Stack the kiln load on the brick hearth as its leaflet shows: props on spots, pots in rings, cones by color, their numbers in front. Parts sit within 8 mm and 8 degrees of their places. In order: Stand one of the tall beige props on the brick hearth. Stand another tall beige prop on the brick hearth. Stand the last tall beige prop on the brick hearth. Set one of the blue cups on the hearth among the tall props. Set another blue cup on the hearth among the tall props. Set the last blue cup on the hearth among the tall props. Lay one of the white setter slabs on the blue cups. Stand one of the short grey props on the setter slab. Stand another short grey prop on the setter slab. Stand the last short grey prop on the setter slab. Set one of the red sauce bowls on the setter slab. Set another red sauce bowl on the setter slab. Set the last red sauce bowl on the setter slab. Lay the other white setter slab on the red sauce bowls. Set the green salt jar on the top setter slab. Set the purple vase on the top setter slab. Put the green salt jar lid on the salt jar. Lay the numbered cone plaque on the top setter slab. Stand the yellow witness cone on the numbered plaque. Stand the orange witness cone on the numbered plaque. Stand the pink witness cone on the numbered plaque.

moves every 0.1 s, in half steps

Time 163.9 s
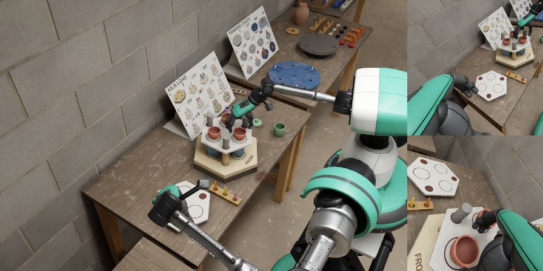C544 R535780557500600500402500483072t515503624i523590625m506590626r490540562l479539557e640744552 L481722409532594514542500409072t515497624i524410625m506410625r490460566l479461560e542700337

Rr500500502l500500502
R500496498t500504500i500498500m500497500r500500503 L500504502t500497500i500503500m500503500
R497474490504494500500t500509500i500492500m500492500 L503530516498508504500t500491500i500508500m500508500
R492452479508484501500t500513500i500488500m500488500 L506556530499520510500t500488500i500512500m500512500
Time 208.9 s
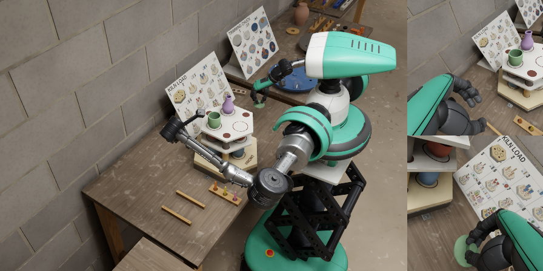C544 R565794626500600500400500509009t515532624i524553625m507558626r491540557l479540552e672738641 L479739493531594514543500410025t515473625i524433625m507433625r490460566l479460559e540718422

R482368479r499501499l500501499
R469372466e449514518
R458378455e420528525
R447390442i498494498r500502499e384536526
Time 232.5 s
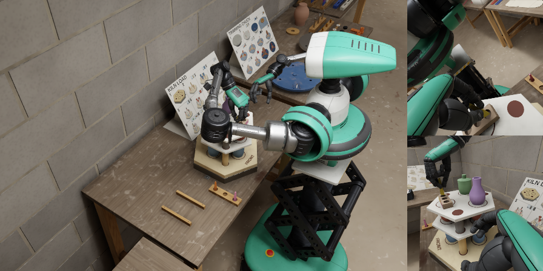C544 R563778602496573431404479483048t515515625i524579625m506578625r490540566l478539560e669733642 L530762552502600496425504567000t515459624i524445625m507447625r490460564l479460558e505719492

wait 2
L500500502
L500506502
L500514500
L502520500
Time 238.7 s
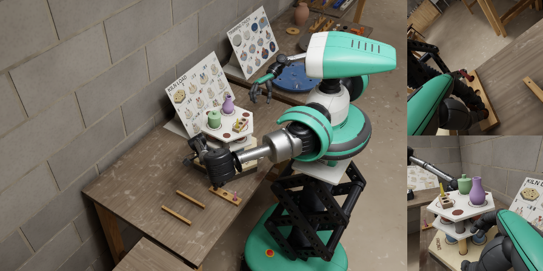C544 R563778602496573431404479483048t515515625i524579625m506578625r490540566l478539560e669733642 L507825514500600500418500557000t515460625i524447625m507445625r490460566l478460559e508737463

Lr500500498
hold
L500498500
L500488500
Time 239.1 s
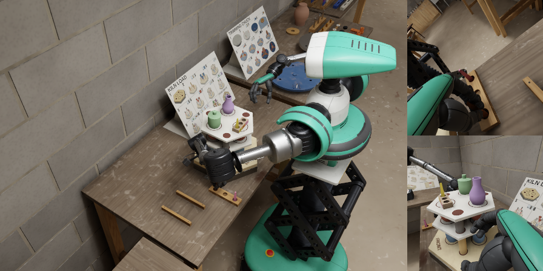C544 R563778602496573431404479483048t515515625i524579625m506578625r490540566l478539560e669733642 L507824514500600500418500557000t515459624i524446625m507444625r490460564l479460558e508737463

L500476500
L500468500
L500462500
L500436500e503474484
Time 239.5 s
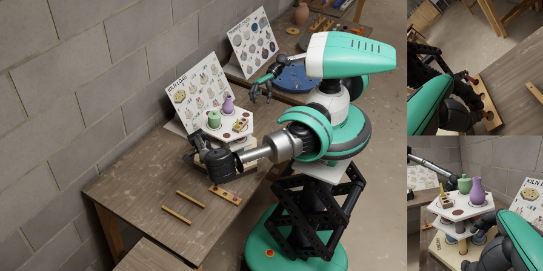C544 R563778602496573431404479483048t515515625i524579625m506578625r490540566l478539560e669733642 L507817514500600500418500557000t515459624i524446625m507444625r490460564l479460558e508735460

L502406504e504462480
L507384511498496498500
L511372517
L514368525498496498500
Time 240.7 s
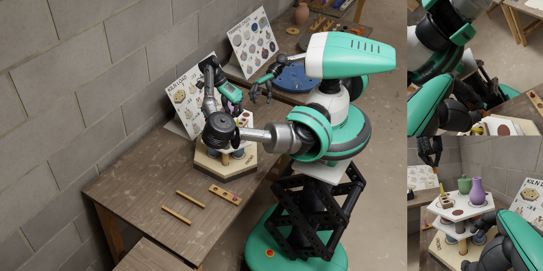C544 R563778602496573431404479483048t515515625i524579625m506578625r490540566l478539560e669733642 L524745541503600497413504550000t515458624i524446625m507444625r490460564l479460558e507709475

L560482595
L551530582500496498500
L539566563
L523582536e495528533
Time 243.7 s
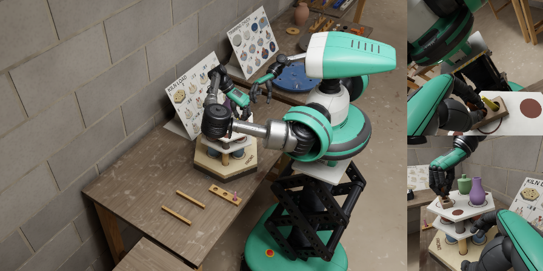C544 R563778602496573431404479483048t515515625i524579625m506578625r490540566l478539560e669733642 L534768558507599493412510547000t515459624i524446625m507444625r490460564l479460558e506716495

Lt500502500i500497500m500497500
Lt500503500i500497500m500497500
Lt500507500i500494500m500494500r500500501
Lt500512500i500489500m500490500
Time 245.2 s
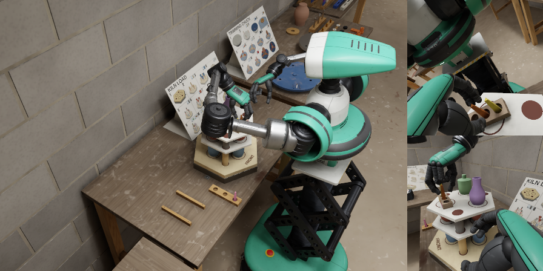C544 R563778602496573431404479483048t515515625i524579625m506578625r490540566l478539560e669733642 L534765558507599493412510547026t515473624i524433625m507432626r490460566l479460559e506714495

L493446491
L475450466500500502500
L457458439500502502500
L447470422502504502500e500492428
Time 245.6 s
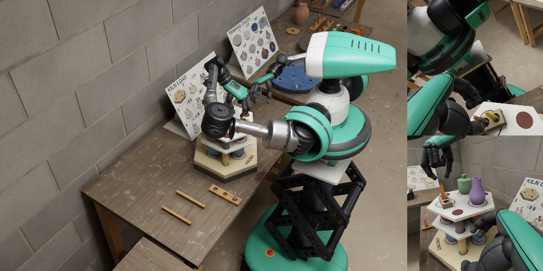C544 R563778602496573431404479483048t515515625i524579625m506578625r490540566l478539560e669733642 L529753551506600493412509548026t515473624i524433625m507432626r490460566l479460559e506711487

L449486414502504502500e503496419
L464516405502504502500e506512407
L480548399502504502500
L498576400502506502500
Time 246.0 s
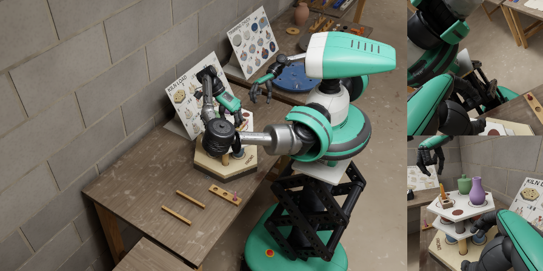C544 R563778602496573431404479483048t515515625i524579625m506578625r490540566l478539560e669733642 L521756532505600496414506550026t515473624i524433625m507432626r490460566l479460559e507713468

L510592405500506504500
L521602410502506504500
L523604416502506502500e534538421
L524608422502506502500e536532431
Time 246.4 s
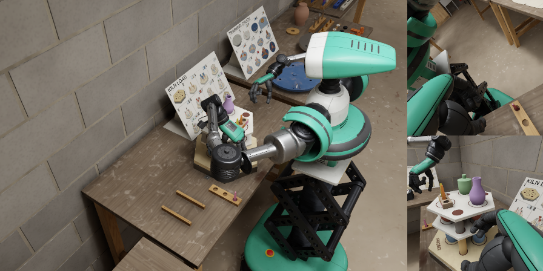C544 R563778602496573431404479483048t515515625i524579625m506578625r490540566l478539560e669733642 L524777513502600498416503554026t515473624i524433625m507432626r490460566l479460559e513723449

L522612432502506504500
L518618446502504502500
L511620461502504502500
L506604479
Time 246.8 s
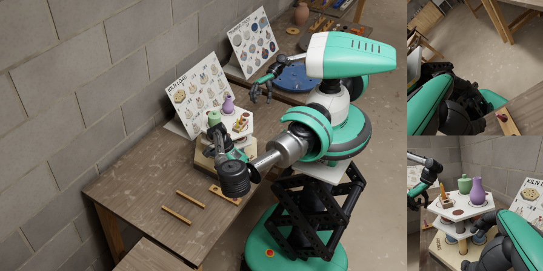C544 R563778602496573431404479483048t515515625i524579625m506578625r490540566l478539560e669733642 L527803501500600499418501557026t515473624i524433625m507432626r490460566l479460559e518730441

L503580492
L500544500
L500514500
hold
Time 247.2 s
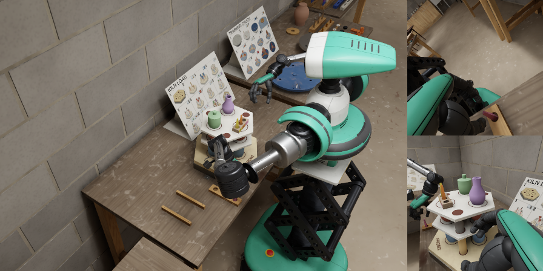C544 R563778602496573431404479483048t515515625i524579625m506578625r490540566l478539560e669733642 L527814500500600499418500557026t515473624i524433625m507432626r490460566l479460559e517732443

hold
L498512498t500498500i500502500m500503500
L496526496t500496500i500505500m500506500
L498534498e493502509
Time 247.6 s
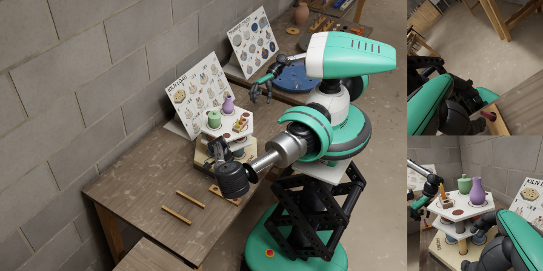C544 R563778602496573431404479483048t515515625i524579625m506578625r490540566l478539560e669733642 L527815500500600500418500557024t515472624i524434625m507434626r490460566l479460559e517733443

L498534500t500496500i500505500m500506500e491504513
L500530500t500497500i500505500m500506500e493504511
L500528500t500497500i500505500m500506500
L500516500t500497500i500505500m500506499
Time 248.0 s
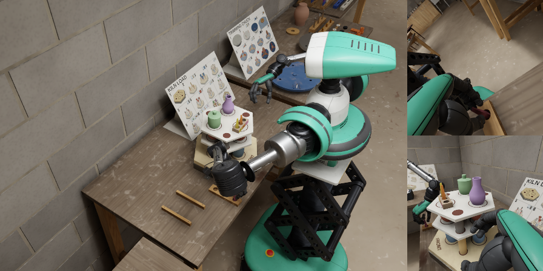C544 R563778602496573431404479483048t515515625i524579625m506578625r490540566l478539560e669733642 L527823500500600499418500557011t515468624i524441625m507442626r490460566l479460559e515734446

Lt500496500i500505500m500506499
Lt500496500i500505500m500506500
Lt500496500i500505500
Lt500496500i500505500
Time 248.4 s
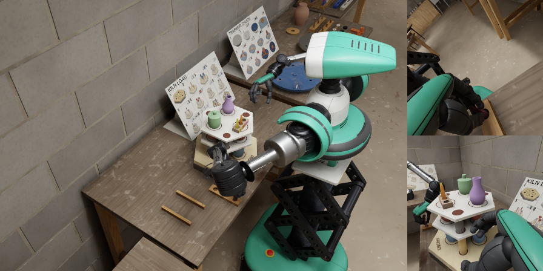C544 R563778602496573431404479483048t515515625i524579625m506578625r490540566l478539560e669733642 L527824500500600500418500557001t515463624i524446626m507449626r490460566l479460559e515734447

Lt500496500
Lt500499499i499502499m499502499
Lr500500499l500500499
Lr500499498
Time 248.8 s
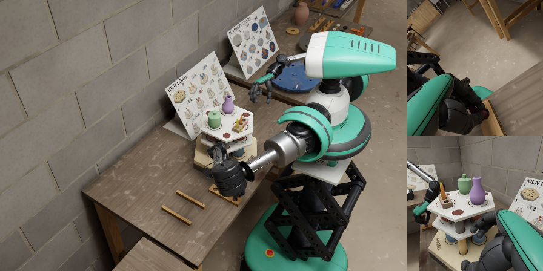C544 R563778602496573431404479483048t515515625i524579625m506578625r490540566l478539560e669733642 L527824500500600500418500557000t515463624i523449625m506450625r490460566l479460559e515734446

Lt500498500l500500498
Li500501500
L500490500
L500478500
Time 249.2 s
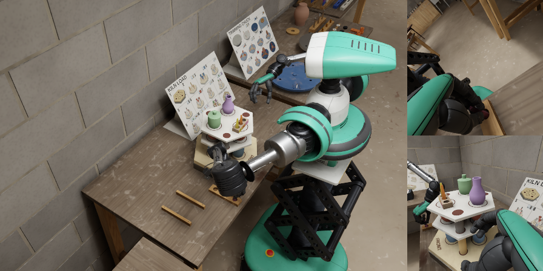C544 R563778602496573431404479483048t515515625i524579625m506578625r490540566l478539560e669733642 L527823500500600500418500557000t515462624i524448626m506451625r490459564l478460557e515734446

L500470500i500502499
L504466502
L517452509
L534434517t500498499r500500499
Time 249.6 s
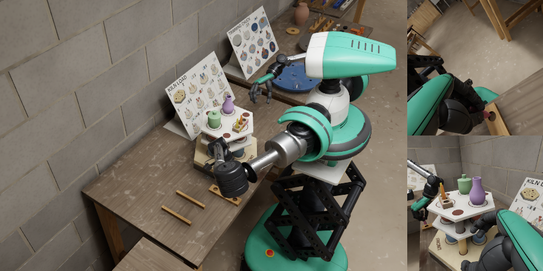C544 R563778602496573431404479483048t515515625i524579625m506578625r490540566l478539560e669733642 L528815500500600500418500557000t515462624i524449625m506451625r490459564l478460557e517732444

L551416530500502500500
L565406539500502498500
L572402542498502498500e480476528
L570402544498504498500e473470542
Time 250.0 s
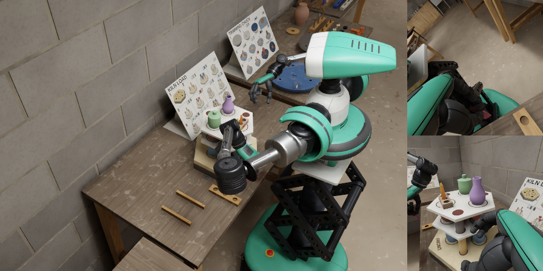C544 R563778602496573431404479483048t515515625i524579625m506578625r490540566l478539560e669733642 L541796508500600500419500558000t514462624i524449625m506451625r490459563l478460557e515729446

L560400549498504496500e469462561
L549400560
L534402571498502496500
L517404583
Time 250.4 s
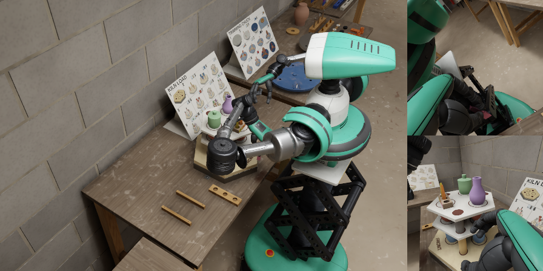C544 R563778602496573431404479483048t515515625i524579625m506578625r490540566l478539560e669733642 L551778518501600499420502560000t514462624i524449625m506451625r490459563l478460557e508720461

L498410593500502498500
L482418598500504498500e488458597
L469426603500504496500e498460598
L459432606e504466594
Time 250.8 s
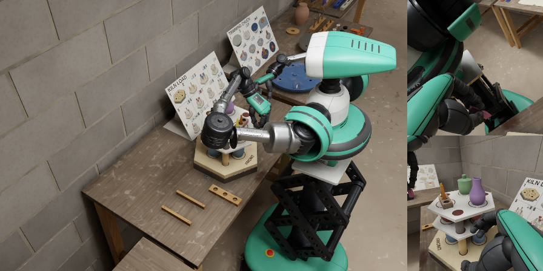C544 R563778602496573431404479483048t515515625i524579625m506578625r490540566l478539560e669733642 L549757540503600497422504562000t514462624i524449625m506451625r490459563l478460557e506711481

L455444604500502498500e508478592
L456458598e514482591
L465494579500502500500
L475530556
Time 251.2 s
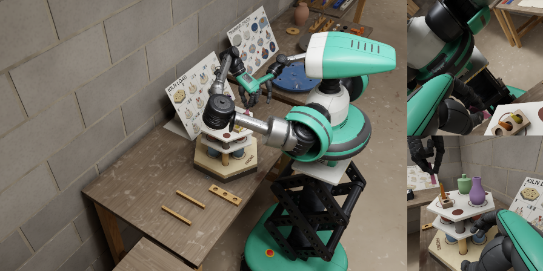C544 R563778602496573431404479483048t515515625i524579625m506578625r490540566l478539560e669733642 L541749559504600496423506563000t514462624i524449625m506451625r490459563l478460557e508708498

L485556531
L493562513e497526514
L498540504e498512504
L500514502500500500500
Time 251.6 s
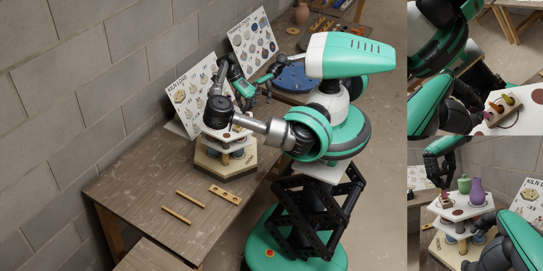C544 R563778602496573431404479483048t515515625i524579625m506578625r490540566l478539560e669733642 L538760563504600496423505563000t514462624i524449625m506451625r490459563l478460557e508713503

hold
hold
L500506500500502496500
L500514500499502492500
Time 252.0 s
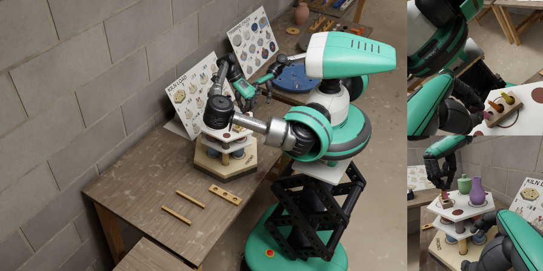C544 R563778602496573431404479483048t515515625i524579625m506578625r490540566l478539560e669733642 L538761564505600496423506564000t514462624i524449625m506451625r490459563l478460557e508714503

L500512500
hold
hold
hold
L498500500
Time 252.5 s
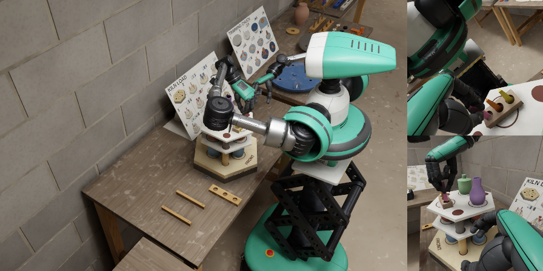C544 R563778602496573431404479483048t515515625i524579625m506578625r490540566l478539560e669733642 L539762564507600496424508564000t514462624i524449625m506451625r490459563l478460557e507715503

hold
L498508500
L500516500
L500520500
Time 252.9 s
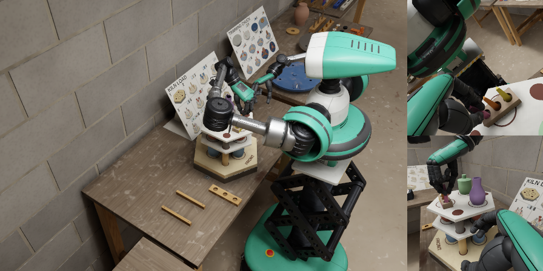C544 R563778602496573431404479483048t515515625i524579625m506578625r490540566l478539560e669733642 L538765564507600496424508564000t514462624i524449625m506451625r490459563l478460557e507716503

L500516500
L502510500
hold
hold
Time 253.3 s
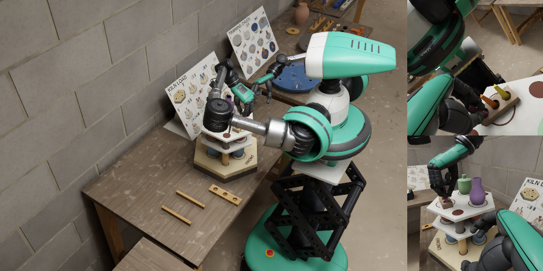C544 R563778602496573431404479483048t515515625i524579625m506578625r490540566l478539560e669733642 L538766564507600496424508564000t515462624i524449625m506451625r490459563l478460557e507717503

hold
Lt500499500
Lt500499500i500500501
Lt500501500i500499500m500499500
Lt500502500i500498500m500498500
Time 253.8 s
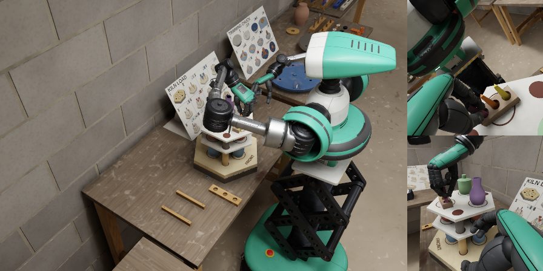C544 R563778602496573431404479483048t515515625i524579625m506578625r490540566l478539560e669733642 L538766564507600496424508564000t514463624i524449626m506450625r490459563l478460557e507717503

Lt500503500i500497499m500497500
Lt500503500i501494500m500496500
Lt500509500i501488499m500488500r500500501l500500501
Lt501511500i500485500m500485500r500500502
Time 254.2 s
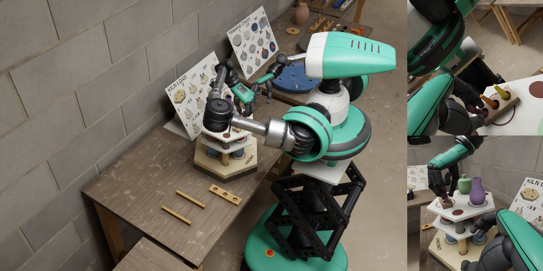C544 R563778602496573431404479483048t515515625i524579625m506578625r490540566l478539560e669733642 L538767564507600496424508564012t514469624i524442625m506442625r490459564l478460558e507717503

Lt501508500
Lt501503500i499494500l500500501
Lr500501501
hold
Ll501500501
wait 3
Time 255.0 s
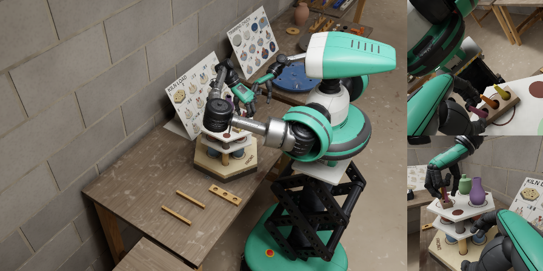C544 R563778602496573431404479483048t515515625i524579625m506578625r490540566l478539560e669733642 L538766564507600496424508564026t515474624i523433625m506433625r491460566l479461560e507717503

L502500498505490508500t500495500i500504500m500504500
L504502496507480515500e495484470
L504500496507482513500i500504500m500504500
Lt500496500i500504500m500504500
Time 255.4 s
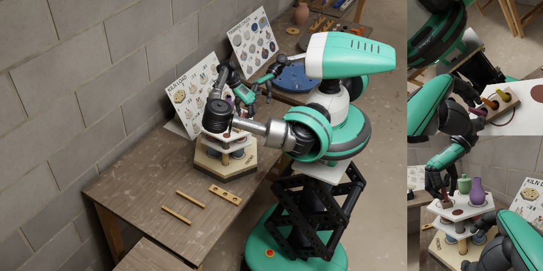C544 R563778602496573431404479483048t515515625i524579625m506578625r490540566l478539560e669733642 L538767563500600500417500556018t515470624i523437625m506437625r491460566l479460560e507715500

Lt500497500i500504500m500504500
Lt499496500i500504500m500504500
L500500500t499496500i500504500m500504500
Lt500496500i500504500m500504500
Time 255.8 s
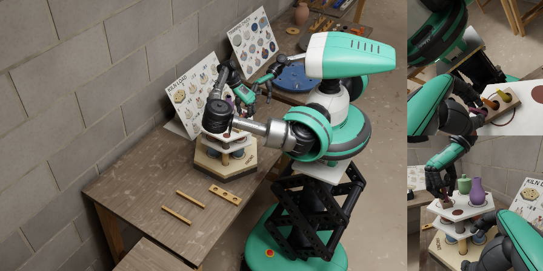C544 R563778602496573431404479483048t515515625i524579625m506578625r490540566l478539560e669733642 L538767564500600500417500556009t515466624i523441625m506441625r491460566l479460560e507715499

Lt500496500i500505500m500504500
Lt500496500i500505500m500504500
Lt500496500i500505500m500504500
L500500500t500496500i500504500m500505500
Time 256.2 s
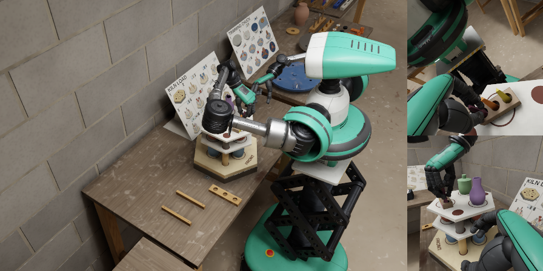C544 R563778602496573431404479483048t515515625i524579625m506578625r490540566l478539560e669733642 L539767563500600500417500556000t515461624i524447626m506446625r491460566l479460560e507715499

Li500502500m500502500
Lt500499499m500500499l500500499
L500498500t500499499r499499499
L500492500r499499498l500500498
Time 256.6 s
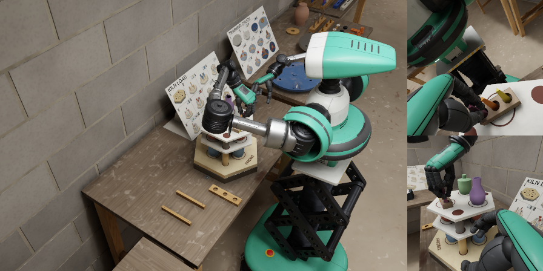C544 R563778602496573431404479483048t515515625i524579625m506578625r490540566l478539560e669733642 L538767563500600500417500556000t515461624i524448626m506447625r490460566l479460559e507715499

L500484500t500497499i500502499m500502500
L500480500
L500480500
L500488500
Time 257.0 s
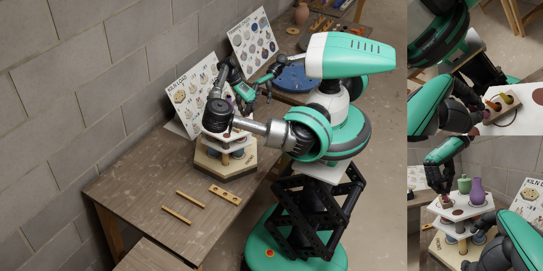C544 R563778602496573431404479483048t515515625i524579625m506578625r490540566l478539560e669733642 L538763563500600500417500556000t515460624i524449625m506447625r490459564l479460558e507714499

hold
hold
L498498500495492492500
L496498502495486486500
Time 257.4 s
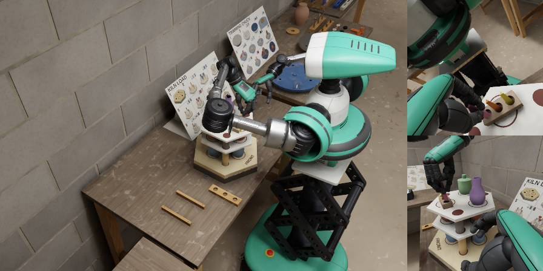C544 R563778602496573431404479483048t515515625i524579625m506578625r490540566l478539560e669733642 L538763564502600499416502554000t515460624i524449625m506447625r490459564l479460558e507714499

L496498502495490488500
L498500500498496496500
hold
hold
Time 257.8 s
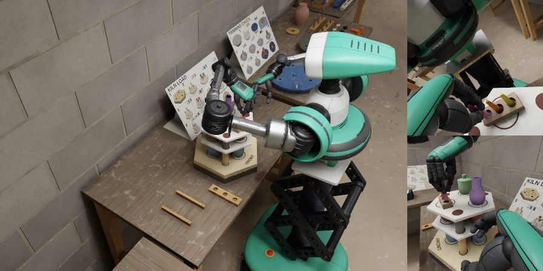C544 R563778602496573431404479483048t515515625i524579625m506578625r490540566l478539560e669733642 L538763564507600497414507550000t515460624i524449625m506447625r490459564l479460558e506716499

hold
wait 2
L500502500
L502508500e500498498
Re500498500 L502516500
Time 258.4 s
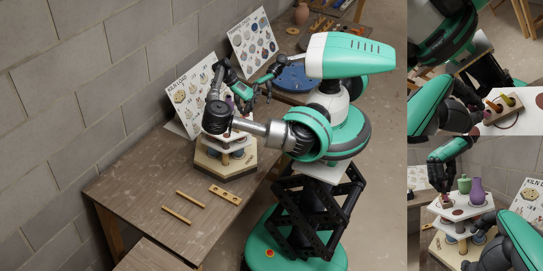C544 R563778602496573431404479483048t515515625i524579625m506578625r490540566l478539560e669733642 L538763564506600497414507550000t515460624i524449625m506447625r490459564l479460558e506715499

L500520500
L500518500
L500514498
L500504500
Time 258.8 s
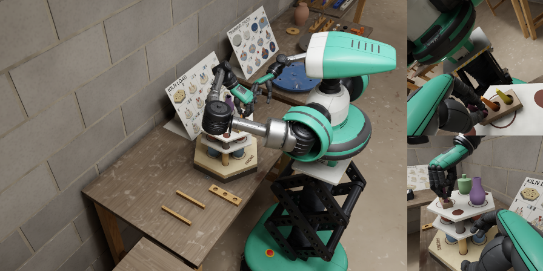C544 R563778602496573431404479483048t515515625i524579625m506578625r490540566l478539560e669733642 L538767564507600497414507550000t515460624i524449625m506447625r490459564l479460558e506716499

hold
hold
Lt500499500i500501500
Lt500501500i500501500m500501500
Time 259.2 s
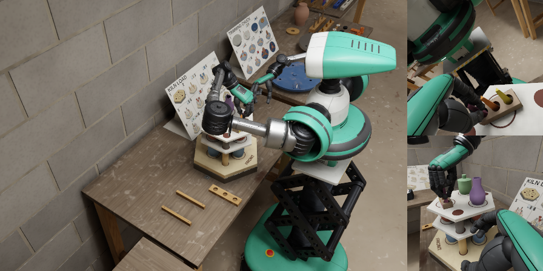C544 R563778602496573431404479483048t515515625i524579625m506578625r490540566l478539560e669733642 L538767564506600497414507550000t515460624i524449625m506448625r490459564l479460558e506716499

Li500499500m500499500
Lt500502500i500498500m500498500
Lt500502500i500496500m500497500
Lt500503500i500496500m500496500
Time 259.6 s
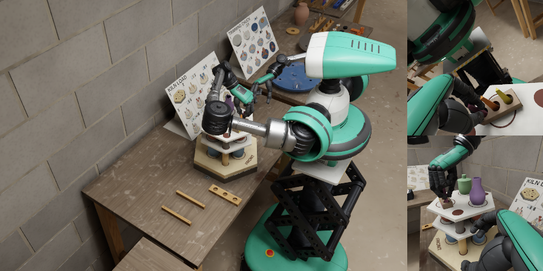C544 R563778602496573431404479483048t515515625i524579625m506578625r490540566l478539560e669733642 L538767564506600497414507550001t515462624i524447625m506446625r490459564l479460558e506716499

Lt500509500i500489500m500490500r500500501l500500501
Lt500511500i500487500m500488500
Lt500509500r500500502
Ll500500501
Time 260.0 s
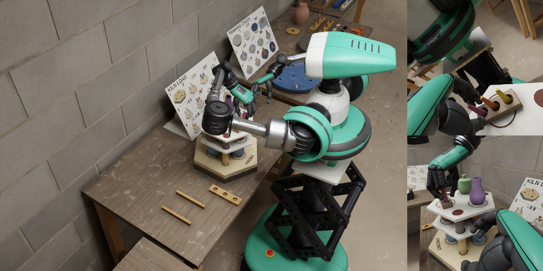C544 R563778602496573431404479483048t515515625i524579625m506578625r490540566l478539560e669733642 L538767564506600497414507550023t515472624i524435625m506434625r490460565l478460559e506716499

hold
hold
Li499500500
hold
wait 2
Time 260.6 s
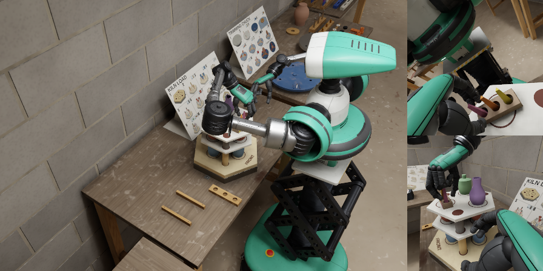C544 R563778602496573431404479483048t515515625i524579625m506578625r490540566l478539560e669733642 L538767564506600497414507550026t515474624i523433625m506433625r490459566l478460559e506716499

R513496515500492502500 L500480500
R526490528498484504500 L500460498
R535486537 L498444494
R537488537498500502500e514492495 L495438484500496500500e502474480
